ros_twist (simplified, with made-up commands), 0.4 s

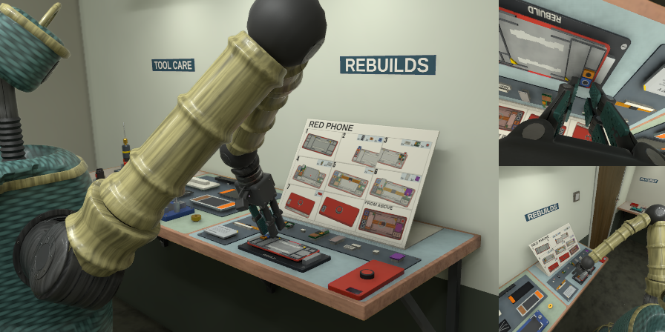R 605 -104 47, 42 3 -91, -7 100 0, 22. Camera -222 -1063 494, 61 76 -23, 77 -63 -4

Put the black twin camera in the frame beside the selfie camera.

twist: {linear: {x: 0.005, y: 0.004, z: 0.029}, angular: {x: 0.00, y: 0.00, z: 0.00}}
gripper: {position: 0.021}
